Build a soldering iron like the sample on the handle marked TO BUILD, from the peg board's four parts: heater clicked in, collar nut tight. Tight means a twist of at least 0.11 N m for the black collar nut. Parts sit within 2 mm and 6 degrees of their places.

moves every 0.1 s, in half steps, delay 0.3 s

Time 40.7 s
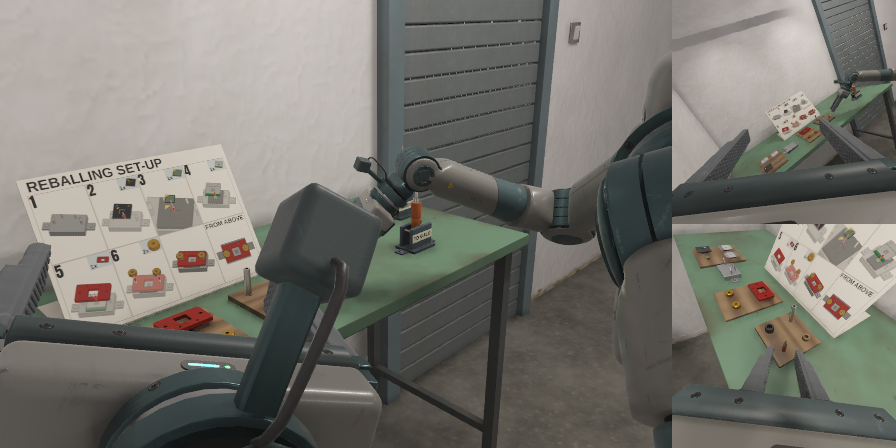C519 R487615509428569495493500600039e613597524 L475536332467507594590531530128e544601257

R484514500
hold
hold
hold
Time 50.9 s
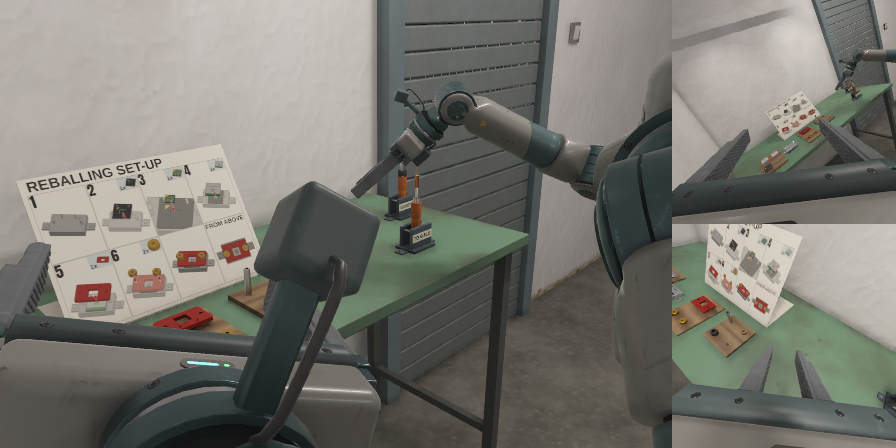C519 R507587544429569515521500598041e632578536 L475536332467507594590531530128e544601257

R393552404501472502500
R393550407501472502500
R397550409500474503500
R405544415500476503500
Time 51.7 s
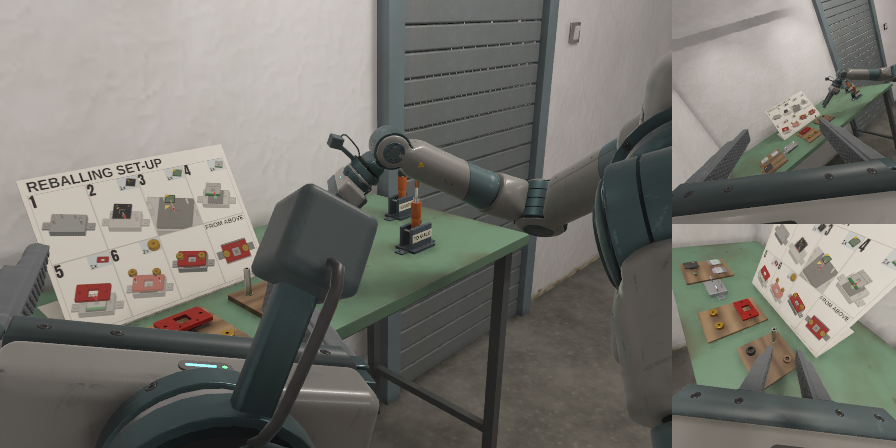C519 R474604515427568494491500600041e601592526 L475536332467507594590531530128e544601257

hold
hold
hold
hold
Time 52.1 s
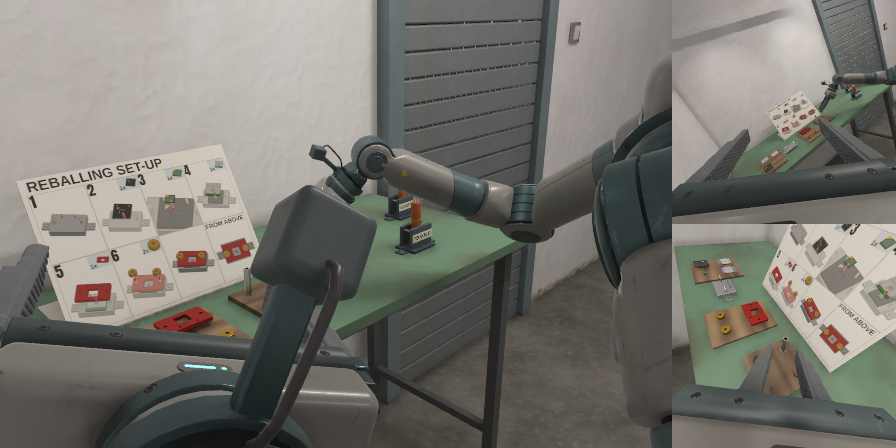C519 R469606511427568491487500599041e596592524 L475536332467507594591531530128e544601257

hold
R503498503
hold
hold
R504498502
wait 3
R479520496
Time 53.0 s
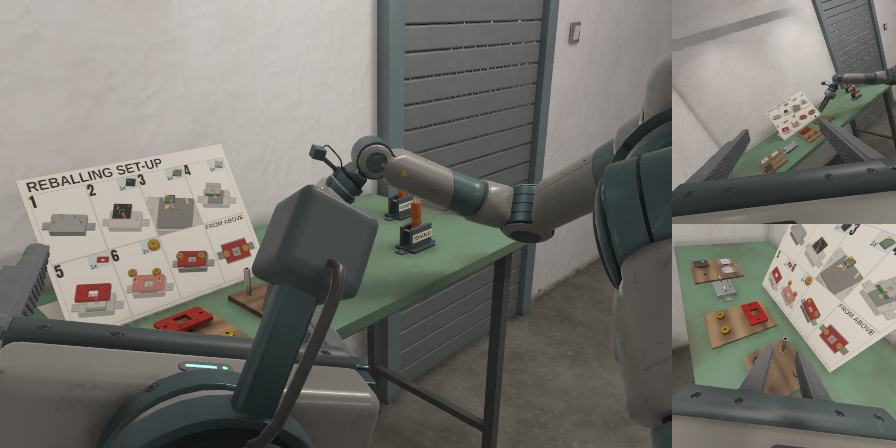C519 R469606511427568491487500599041e597592524 L475536332467507594591531530128e544601257

R457540494
R437558492
R431562492
R440554493
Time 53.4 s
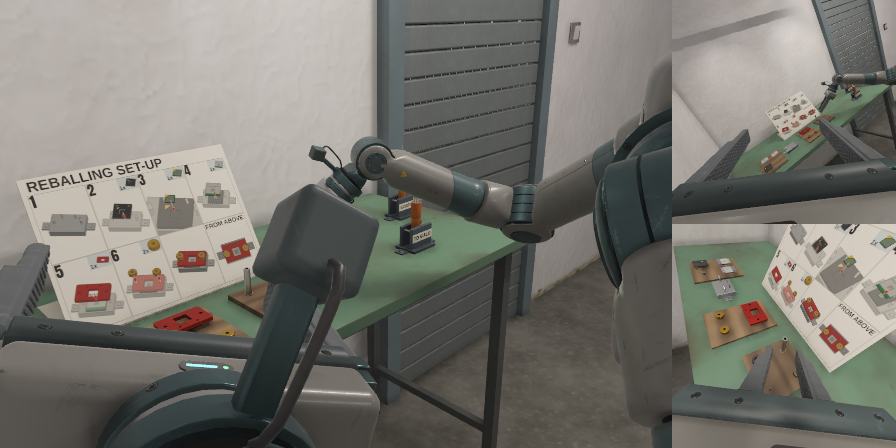C519 R466609511427568491487500599041e595593523 L475536332467507594590531530128e544601257

R454544494
R471526496
R486514499
R494506499
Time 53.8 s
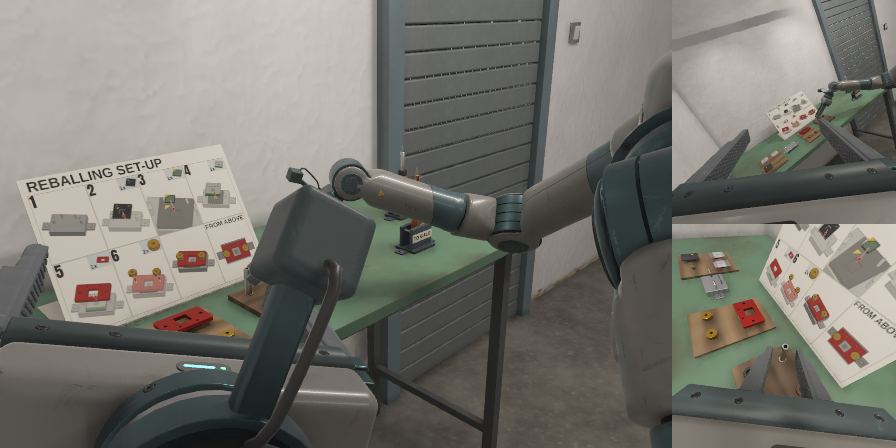C519 R456618509427568490487500599041e587596517 L475536332467507594591531530128e544601257

hold
hold
R503498500498500501460
R503498500498500501460
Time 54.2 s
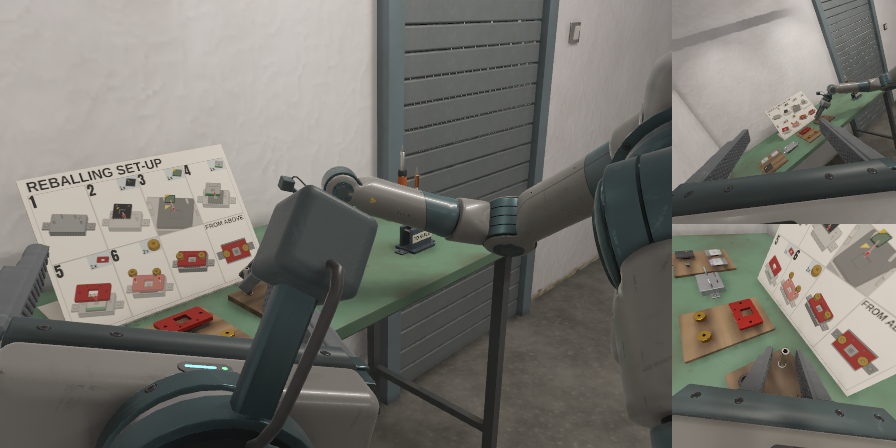C519 R454620509427568491487500599041e585596516 L475536332467507594591531530128e544601257

R503498500500500500476
hold
hold
hold
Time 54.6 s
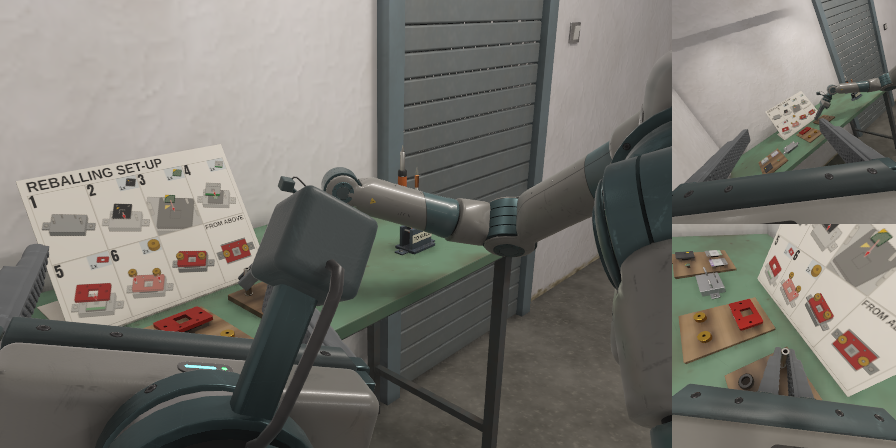C519 R454620509427567490487500599012e585596516 L475536332467507594591531530128e544601257

R503480500
R503460500
R501434502500504503500
R503414503500508500500
R510386510500514500500
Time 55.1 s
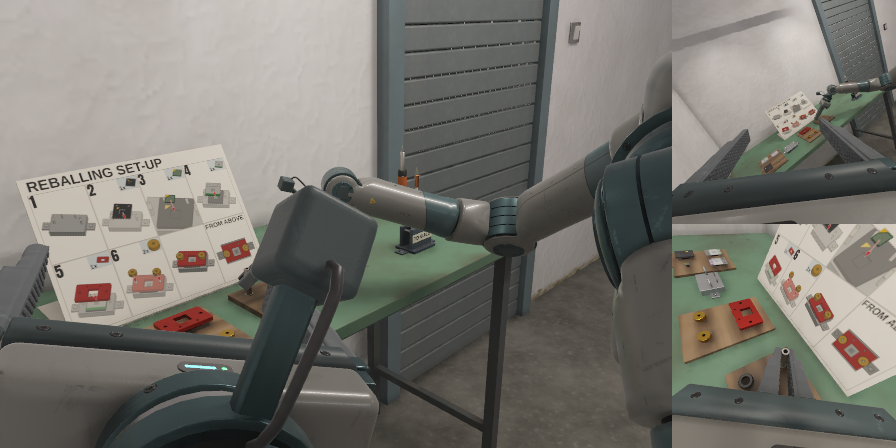C519 R454619509427568491487500599012e585596517 L475536332467507594591531530128e544601257

R525366521500520500500
R555368542500524500500
R586384564500526500500
R615412584500526500500e573472549
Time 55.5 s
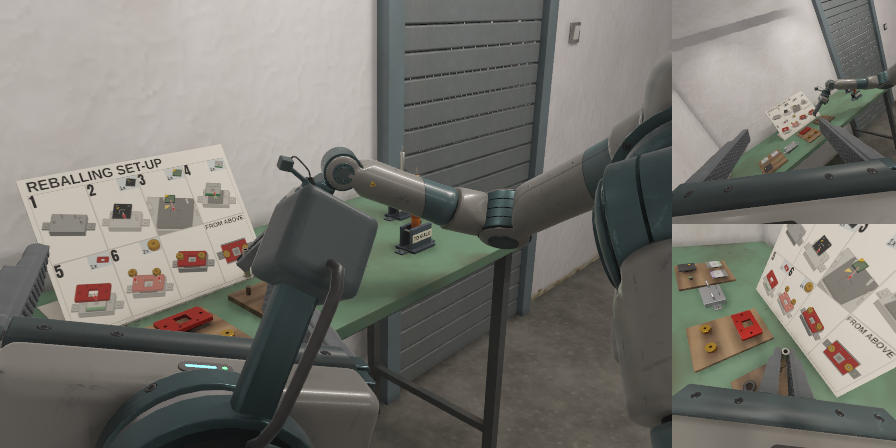C519 R454605510427568494492500600012e583590520 L475536332467507594591531530128e544601257

R630434595500526500500
R639450601500524500500
R642456601500524500500
R643458602500524500500
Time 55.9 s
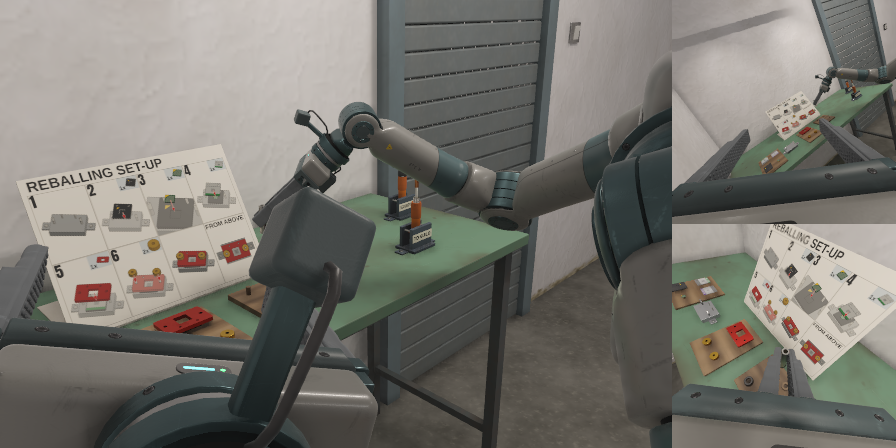C519 R467587520426567505506500600012e592585527 L475536332467507594591531530128e544601257

R642458601499524498500
R642458601499524498500
R642456601499524498500
R645458601500524500500
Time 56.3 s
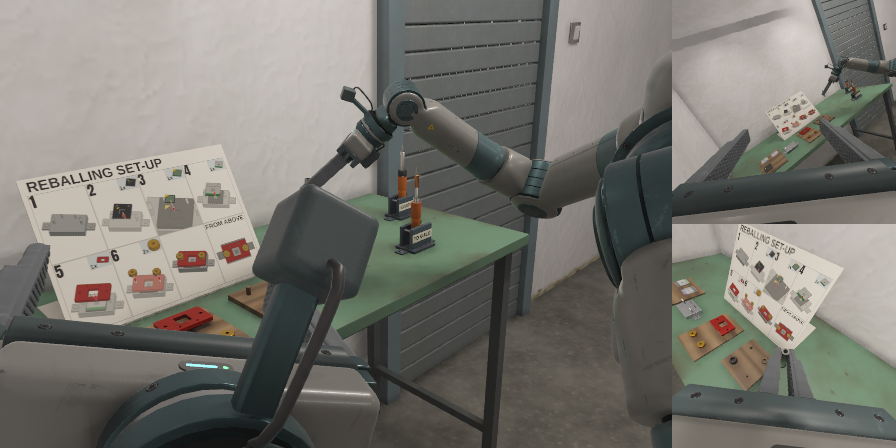C519 R489580536427567515520500598012e612580534 L475536332467507594591531530128e545601257

R644456600500524500500
R644460600502524499500
R641462599502524499500
R633472593502522499500e627434491
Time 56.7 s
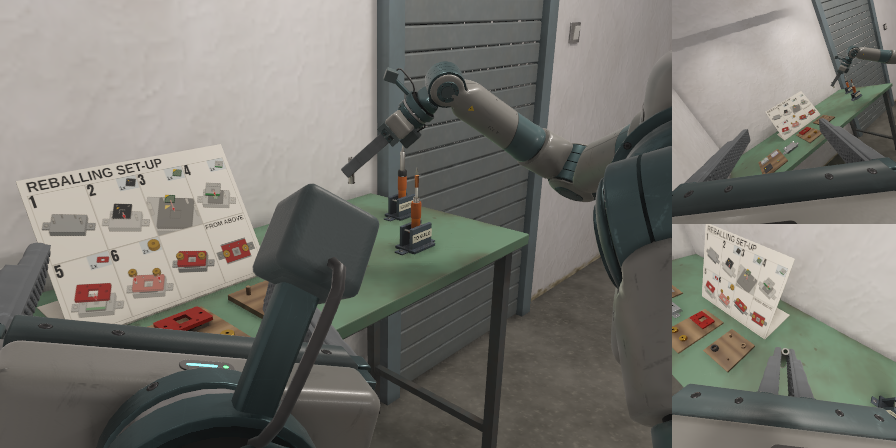C519 R512574552430567524533500594012e634572538 L475536332467507594591531530128e544601257

R621482585500520500500e617438485
R594500565500516500500
R568516545500512500500
R539530525
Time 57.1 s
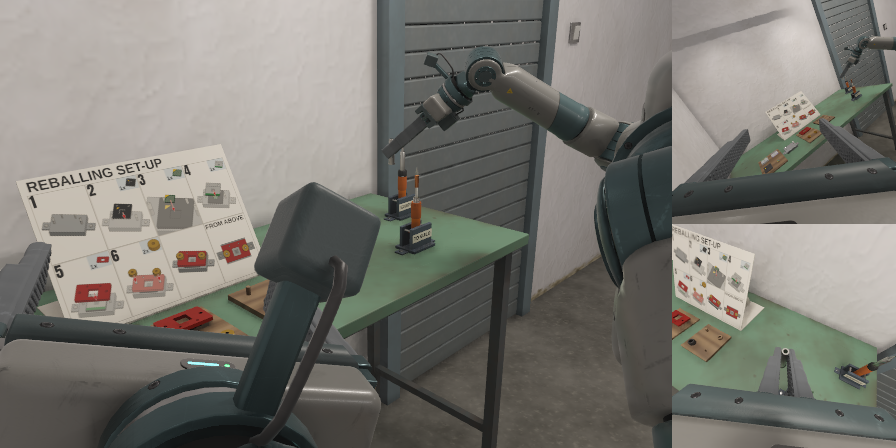C519 R534568568434567533545500590012e656562537 L475536332467507594591531530128e544601257

R519538510
R508540504
R503540500
R502526499
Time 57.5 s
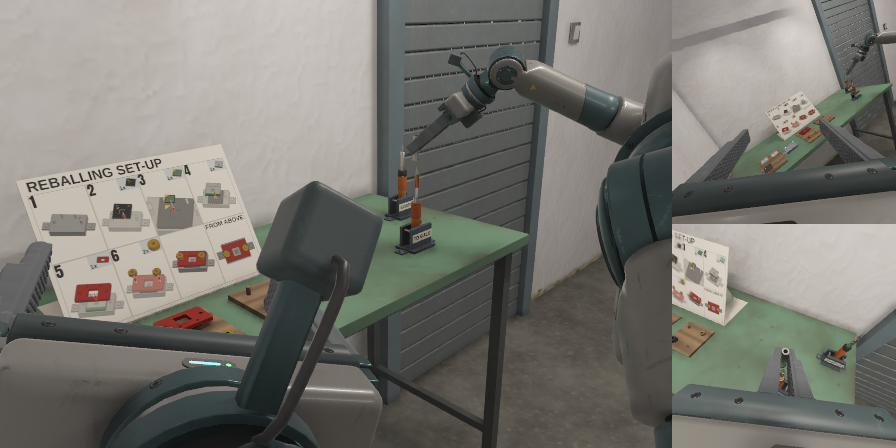C519 R545571576436567537550500587012e665559535 L475536332467507594590531530128e544601257

R502514499
hold
hold
hold
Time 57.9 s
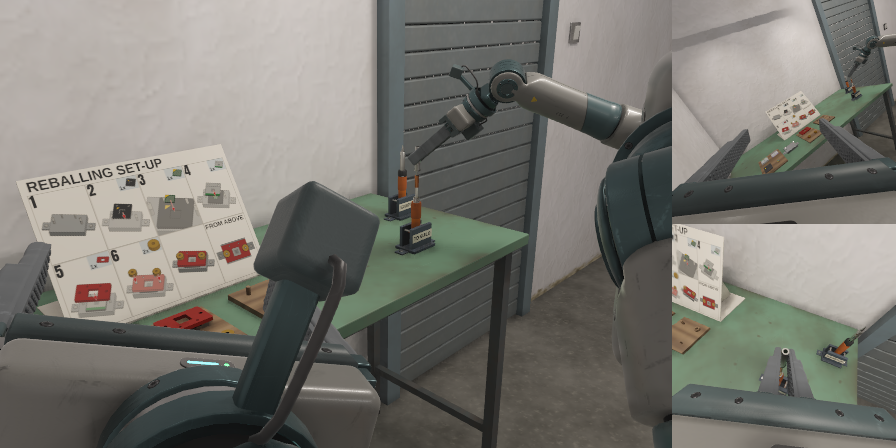C519 R545577576436567537550500586012e666562533 L475536332467507594590531530128e544601257

hold
hold
R500498497
R501498494
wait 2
R502498499
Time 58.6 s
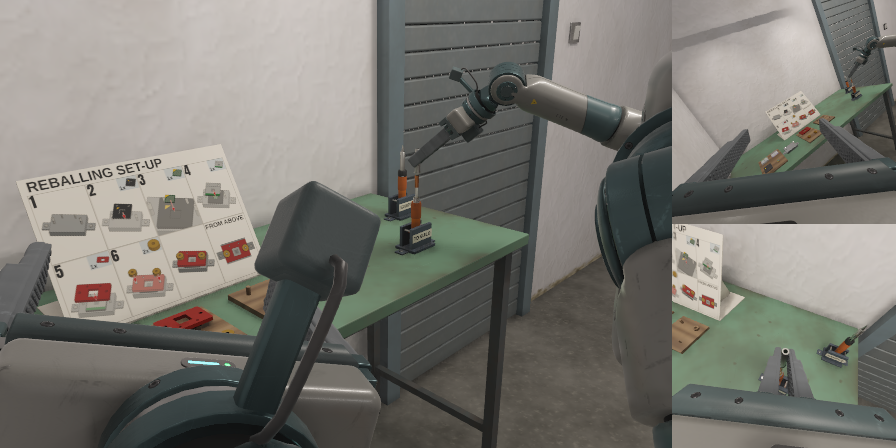C519 R545577576436567537550500586012e666562533 L475536332467507594590531530128e544601257

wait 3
R502502499
R502506499
R502512499
R502512499
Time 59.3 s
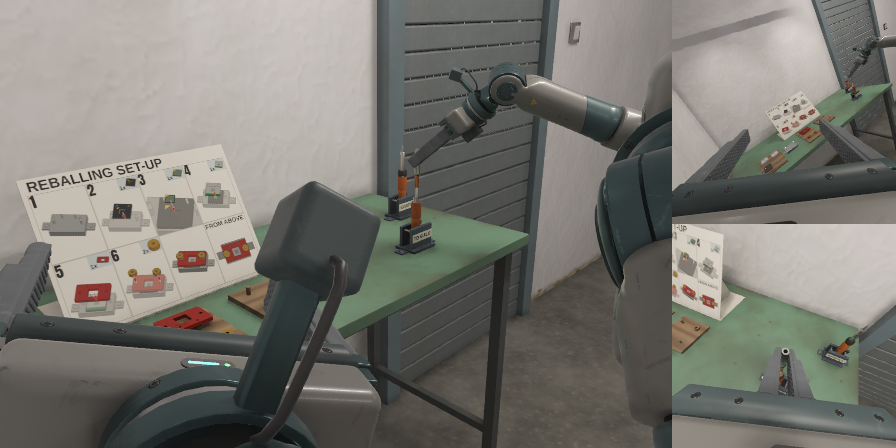C519 R545577576436567537550500586012e666562533 L475536332467507594590531530128e544601257

R502514499
R502512499
R502514499
R502514499
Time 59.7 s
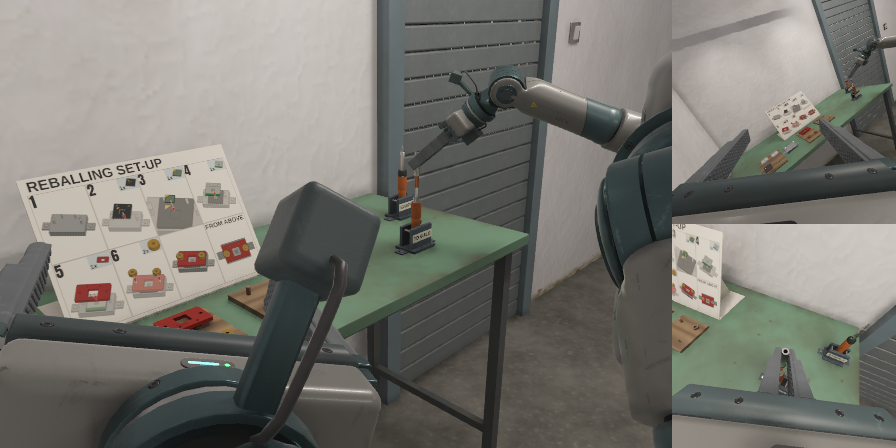C519 R545579576436567537550500586012e666563533 L475536332467507594590531530128e544601257

R502514499
R502512499
R502512499
R502512499
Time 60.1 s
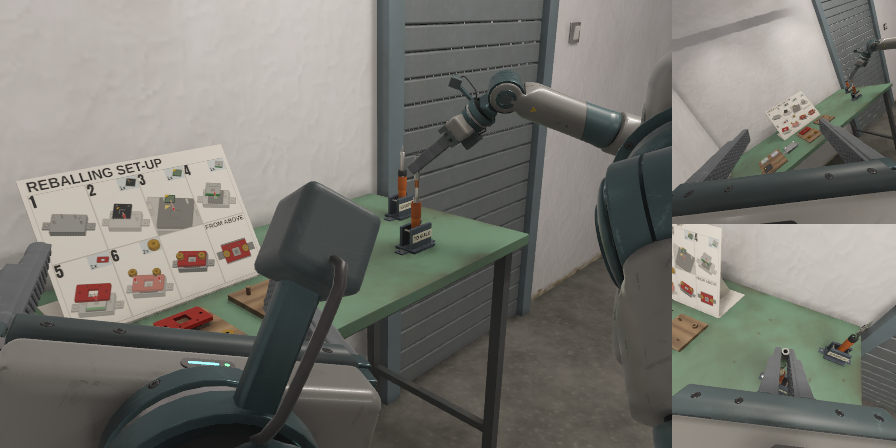C519 R545582576436567537550500586012e666565532 L475536332467507594590531530128e544601257

R502514499
R502514499
R503514497
R503514497
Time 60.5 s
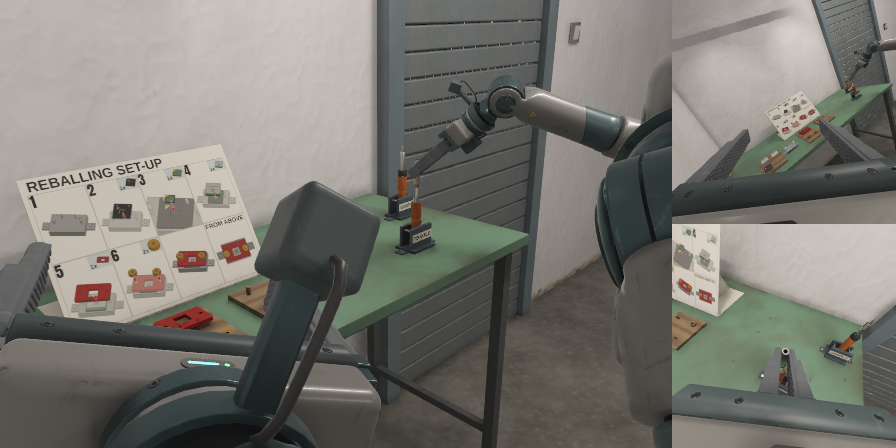C519 R545584576436567537550500586012e666566532 L475536332467507594590531530128e544601257

R502514499
R502512499
R502512499
R502512499
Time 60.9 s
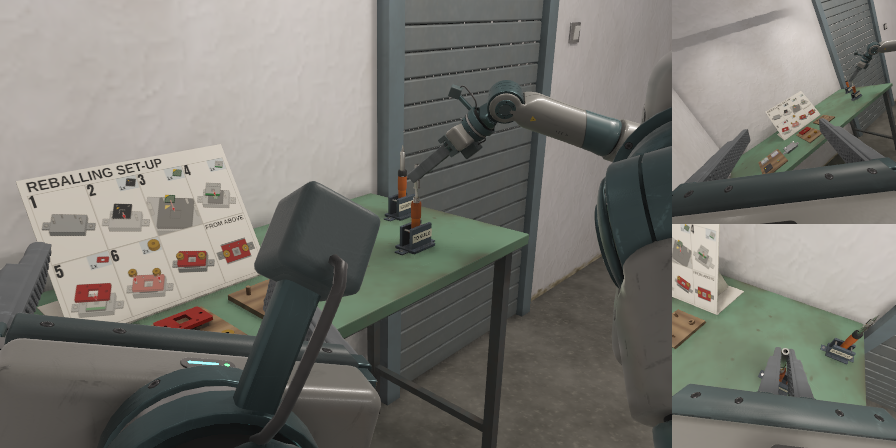C519 R545587576436567537550500586012e667568531 L475536332467507594590531530128e544601257

R502514499
R502514499
R502514499
R502514499
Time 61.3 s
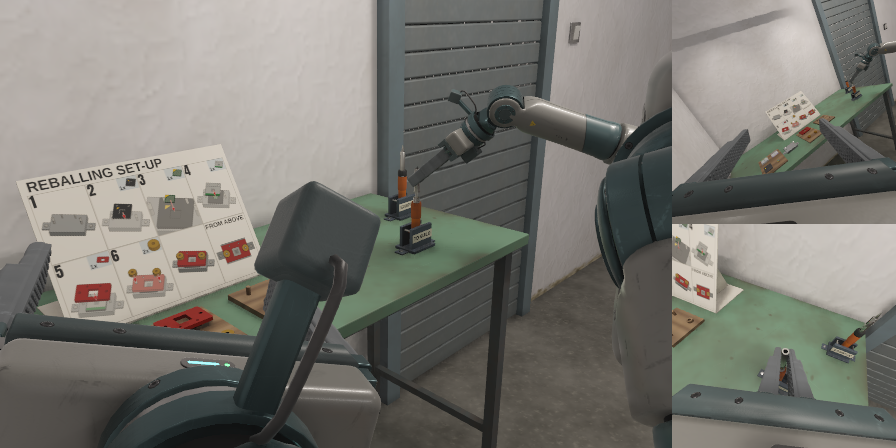C519 R545589576436567537550500586012e667569530 L475536332467507594590531530128e544601257

R502512499
R502508499
hold
R502498499500500500500
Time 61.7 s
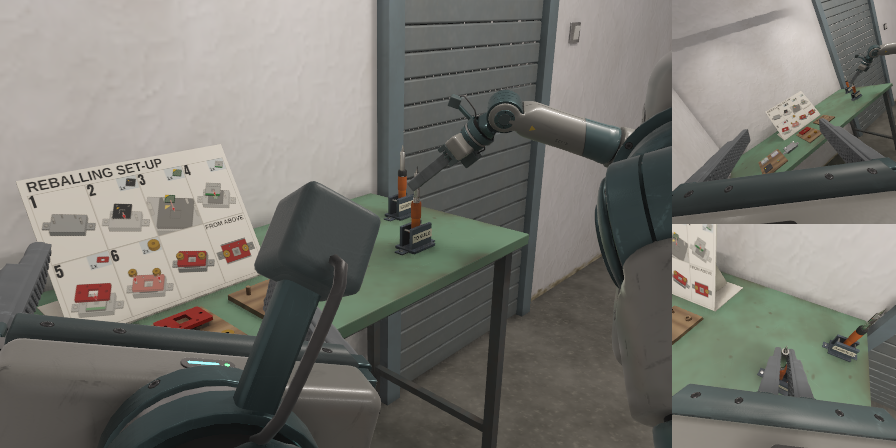C519 R545592576436567537550500586012e667570530 L475536332467507594590531530128e544601257

hold
hold
hold
hold
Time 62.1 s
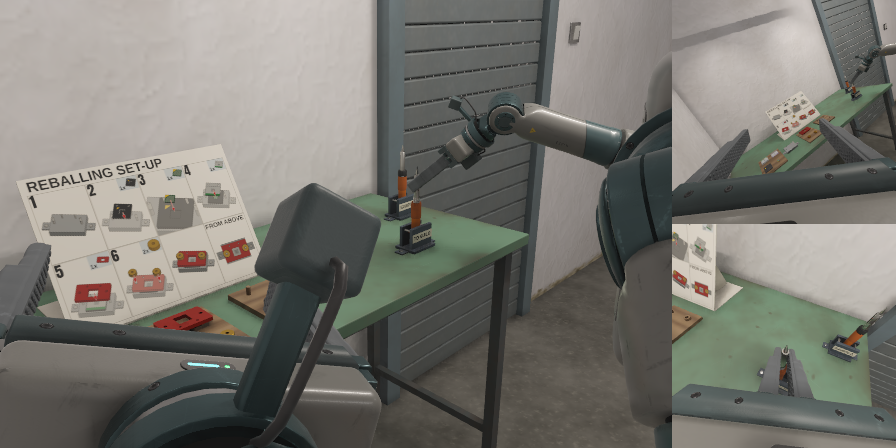C519 R545592576436567537550500586012e667571530 L475536332467507594591531530128e544601257

hold
R502498499500500500529
hold
hold
R502498499
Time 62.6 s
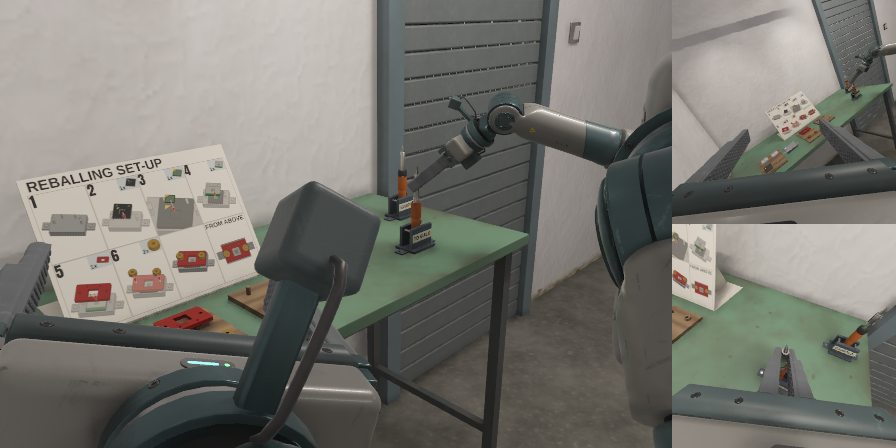C519 R545592576436567537550500586016e667571530 L475536332467507594590531530128e544601257

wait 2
R520478486
R540456473500500497505
R552438453499498496500
R545436438499496493500
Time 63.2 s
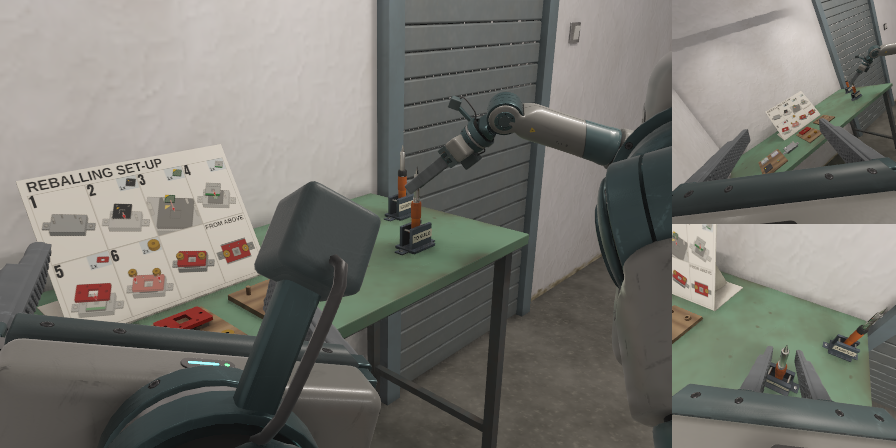C519 R545592575436567537550500586041e667570530 L475536332467507594590531530128e544601257

R515456436500492490500
R484482443497490487500
R464504449497488487500
R458514455496488485500e454466532
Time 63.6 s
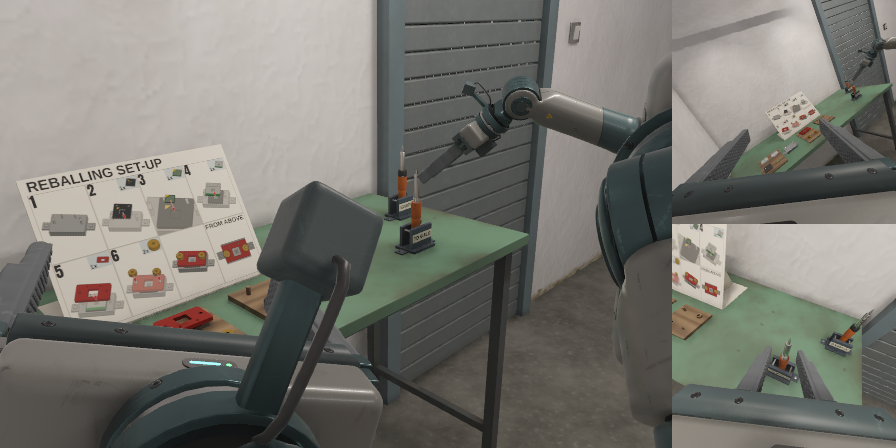C519 R552583567437569536549499587046e673564529 L476536332467507594590531530128e544601257

R456516456497488487500e437520523
R445518449497486484500e401562521
R432524439498484481500e376582519
R419528432495480478500
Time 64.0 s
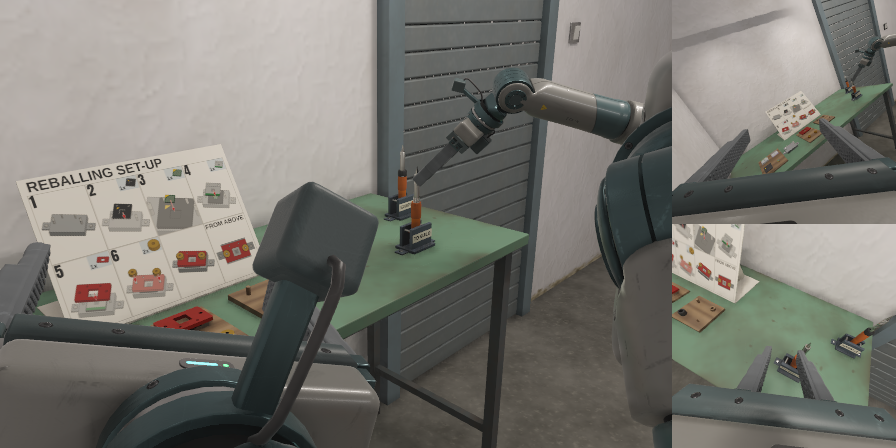C519 R546584560441574531543496590046e667558534 L475536332467507594590531530128e544601257

R403532419495478475500
R387536406496474470500
R375540395496470467500
R369542390495468465500
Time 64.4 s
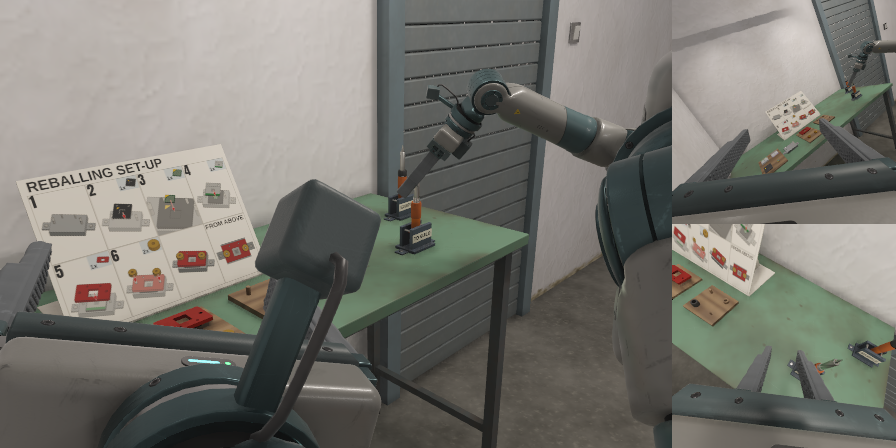C519 R534589550447581524534494594046e646570537 L475536332467507594590531530128e544601257

R369544387494468464500e299498488
R370544389494468464500e313462490
R372544391495470463500e318444483
R373544392495470465500e321438471
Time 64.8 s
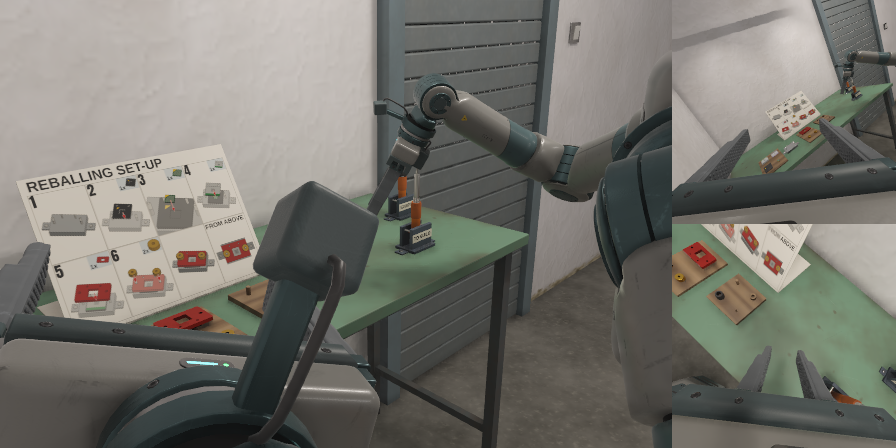C519 R513596533460591514516492598046e613576536 L475536332467507594590531530128e544601257

R373544392495470465500e320448451
R374542394493470467500e322442437
R383538402495472468500e334450424
R397534411496476473500
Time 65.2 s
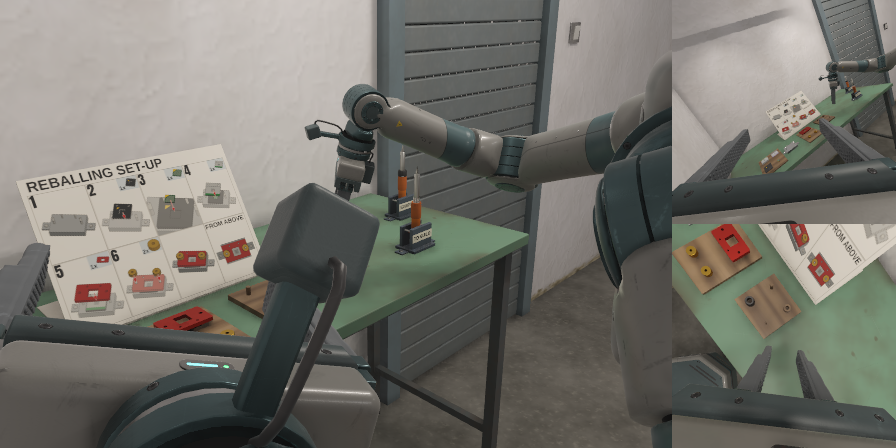C519 R492604516478597506498494600046e584567533 L475536332467507594590531530128e545601257

R416528429495480478500
R436522444497484484500
R458514465497490490500
R479508481499494496500
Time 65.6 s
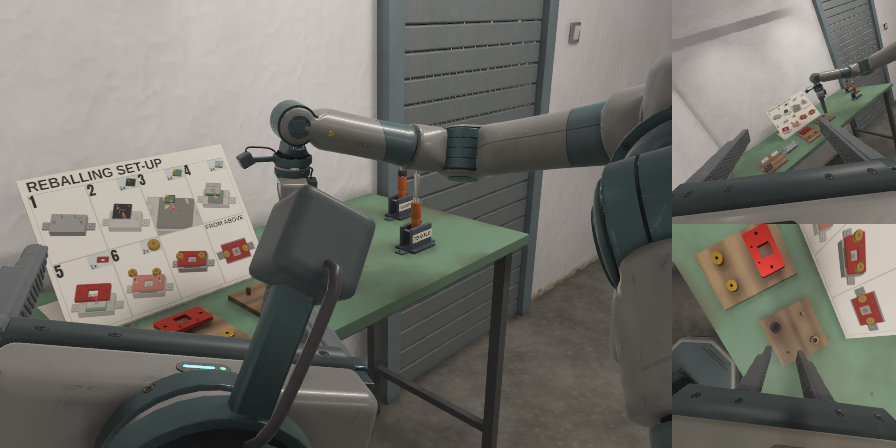C519 R474610501496600501483498599046e559560520 L475536332467507594590530530128e545601257

hold
hold
hold
hold
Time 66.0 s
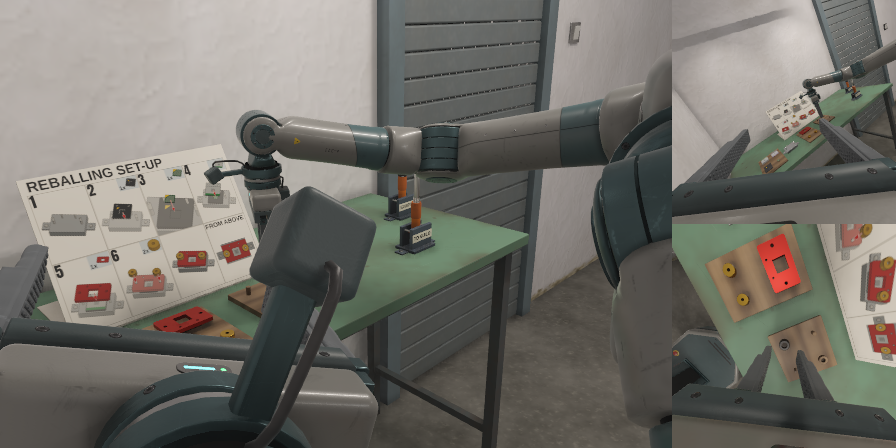C519 R469612497501600500478500598046e551558514 L475536332467507594591531530128e545601257

hold
hold
hold
R504500502
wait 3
R501520502
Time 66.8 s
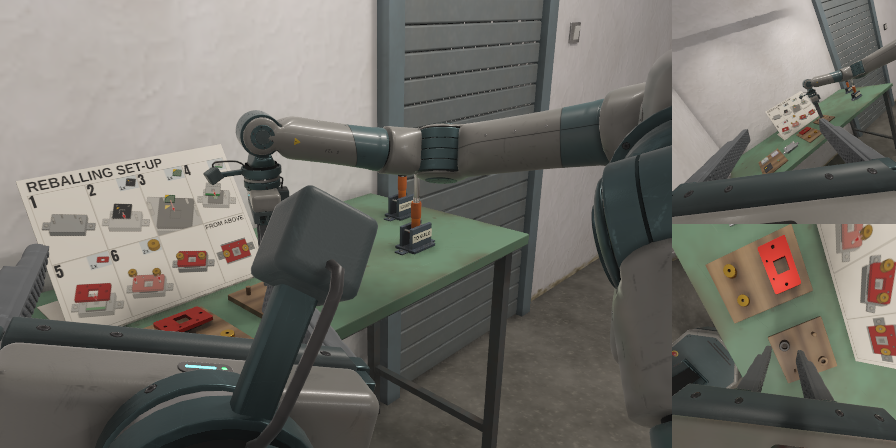C519 R469612497500600500478500598046e551559514 L475536332467507594591531530128e545601257

R500542503
R500560503
R501560502
R503554500
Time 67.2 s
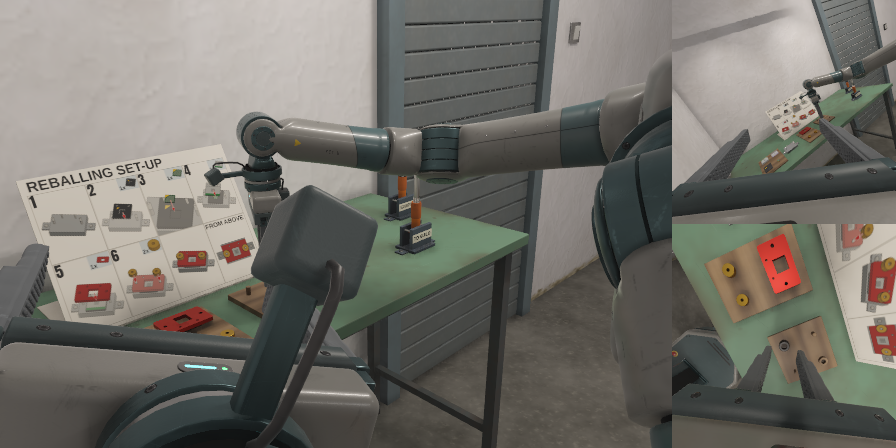C519 R469614497500600500478500598046e551560513 L475536332467507594590531530128e545601257

R503542500
R503526500
hold
hold
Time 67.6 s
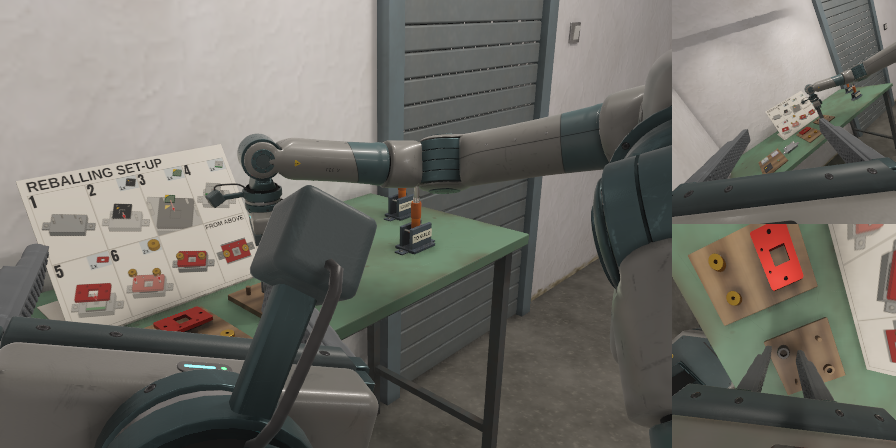C519 R469624497500600500478500598046e552564512 L475536332467507594591531530128e545601257

hold
hold
R503498500500500500460
R503498500500500500460
R503498500500500500460
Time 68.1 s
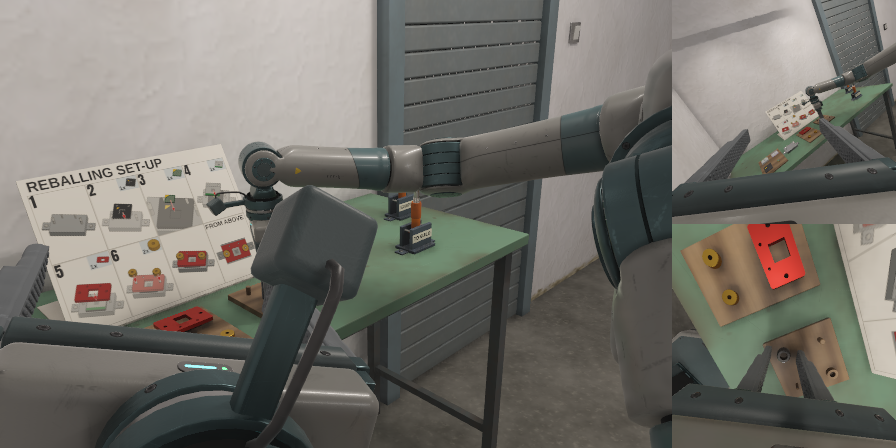C519 R469625497500600500478500598046e552565512 L475536332467507594591531530128e545601257

hold
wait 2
R501472502500496500500
R501444502500492500500
R503398503500482500500
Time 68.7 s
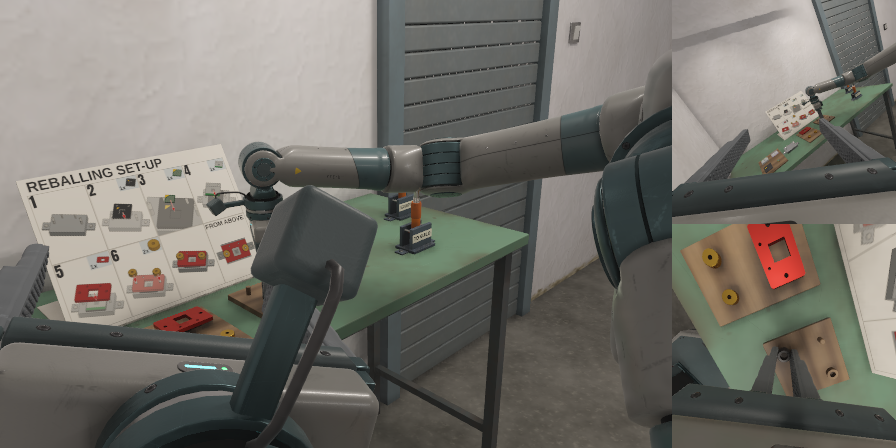C519 R469625497500600500478500598023e552565512 L475536332467507594591531530128e545601257

R511368507500472500500
R530350527500462500500e513394544
R555356551500456500500e540378565
R586384582499454498500e577382584
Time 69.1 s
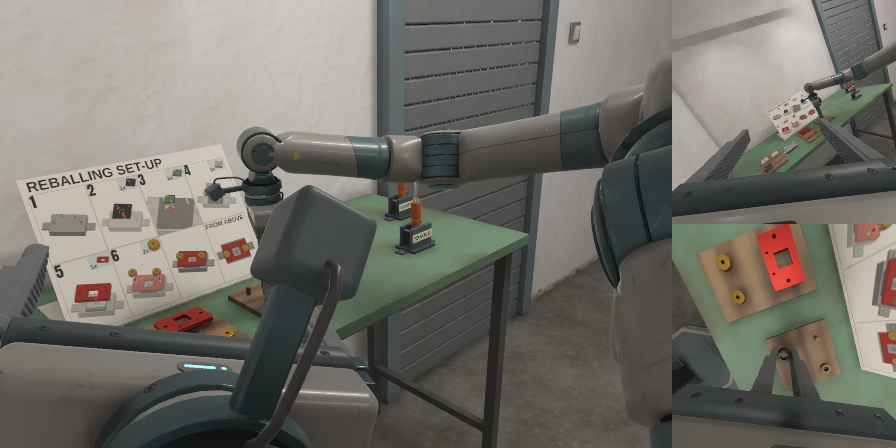C519 R469613497500600500470500596023e551558514 L475536332467507594591531530128e545601257

R610414603497456500500e605416590
R625440618496458498500e619444586
R628450622499460498500e625466576
R630454624499460498500
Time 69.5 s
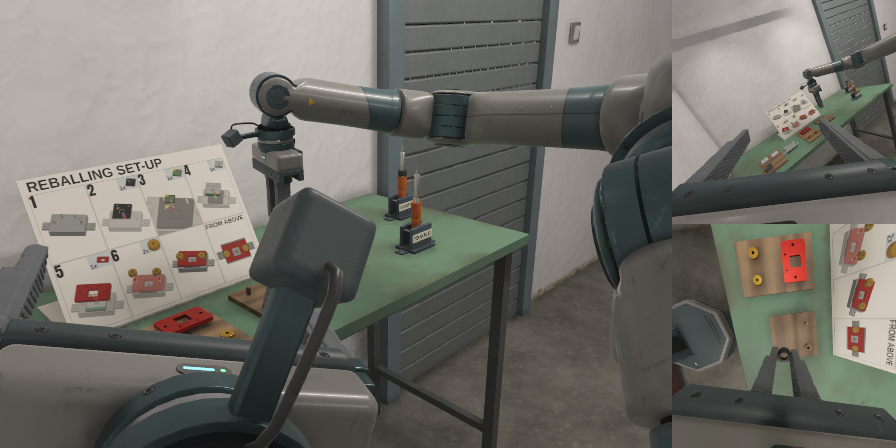C519 R479593508499600501448499585023e561541526 L475536332467507594591531530128e545601257

R630454624500460497500e628466558
R630454624499460498500e628460553
R630456624500460497500e624462541
R630456624499460498500e617470533
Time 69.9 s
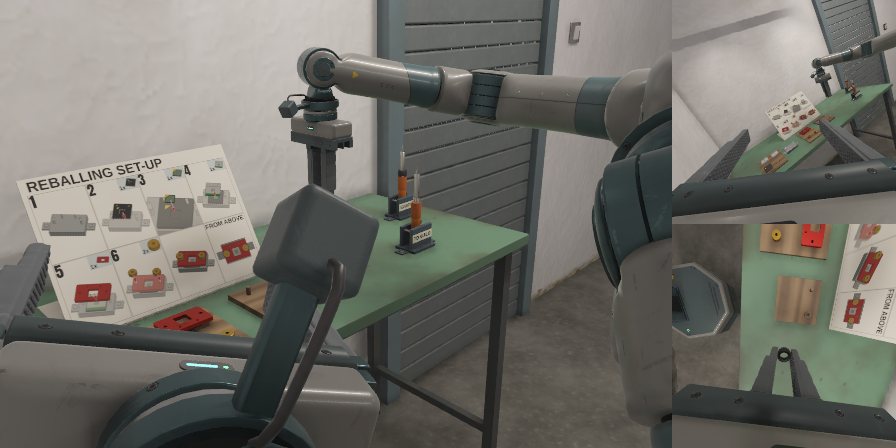C519 R499585527499600500430499572023e582535538 L475536332467507594591531530128e545601257

R628456622500460500500e614478526
R630456624500460500500e612480520
R628460622502460499500
R623468616502462499500
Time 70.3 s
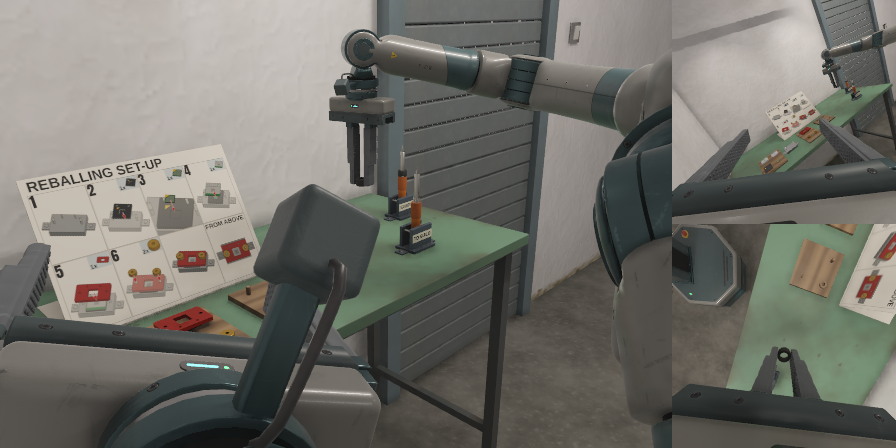C519 R519578547500600499416500554023e602530544 L475536332467507594591531530128e545601257

R613480607502464499500
R591500586502472499500
R568516564502480499500
R540530537502488499500
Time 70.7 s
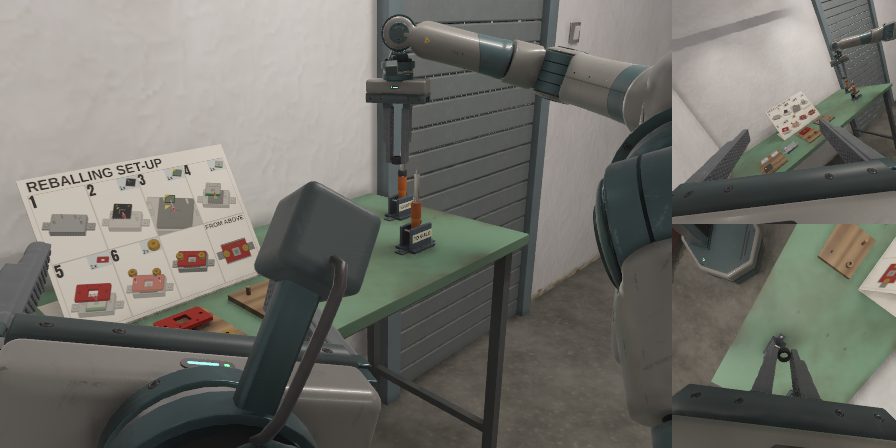C519 R539573566500600499406500535023e619528546 L475536332467507594590531530128e544601257

R520538518
R507542505
R502540499
R502530499
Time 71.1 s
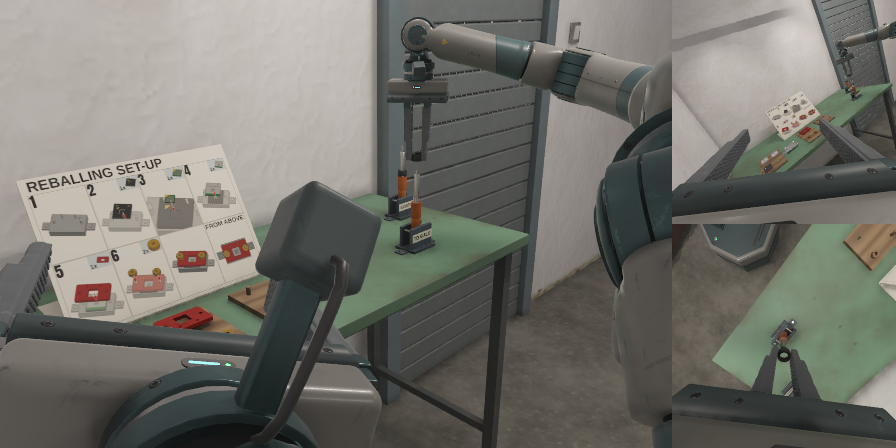C519 R547577575500600500404500526023e625529547 L475536332467507594590531530128e544601257

hold
hold
hold
hold
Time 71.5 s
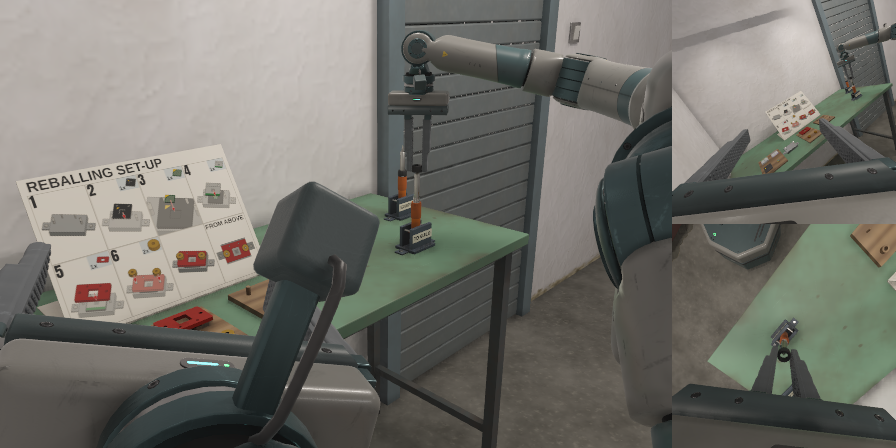C519 R547583575500600500403500526023e626531547 L475536332467507594590531530128e544601257

hold
hold
R500498497
hold
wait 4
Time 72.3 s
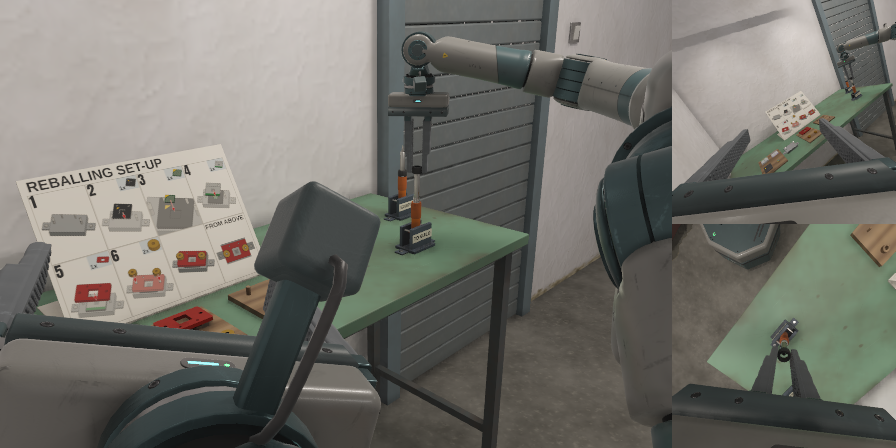C519 R547583575500600500403500526023e626532547 L475536332467507594590531530128e544601257

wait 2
R502498496
R502500496
R502504496
R502508496
R502510499504500499500
R502508499513500497500
R501506502519500495500
